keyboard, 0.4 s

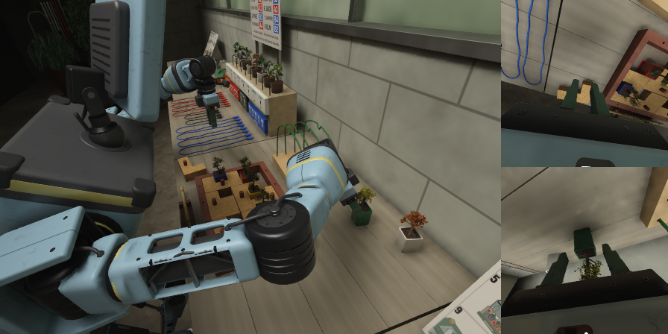R 254 524 554, 52 85 5, -10 0 100, 64. L -180 410 930, 1 100 -2, 42 -2 -91, 23. Base. Camera 601, -4 56 83, 100 8 0

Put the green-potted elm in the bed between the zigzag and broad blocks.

R> d12 f21 w1
